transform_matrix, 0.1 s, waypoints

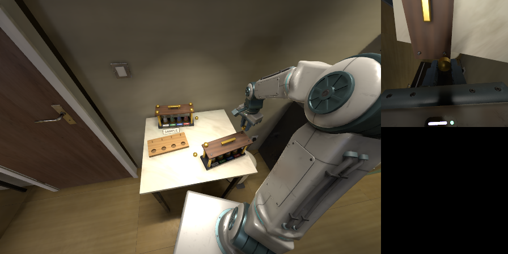R 505 -16 194, 7 -10 -99, 77 64 -1, 24. Base. Head 13 48. Camera 0 167 693, 65 15 -74, 22 -98 0
matrix: -0.637 0.768 0.069 0.505 0.762 0.640 -0.096 -0.016 -0.118 -0.008 -0.993 0.194; gripper: 0.024
base: 0.000 0.000 0.000
head: 0.219 0.836

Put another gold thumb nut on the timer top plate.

matrix: -0.636 0.768 0.069 0.506 0.762 0.640 -0.096 -0.016 -0.118 -0.008 -0.993 0.189; gripper: 0.021
base: 0.000 0.000 -0.001
head: 0.215 0.837
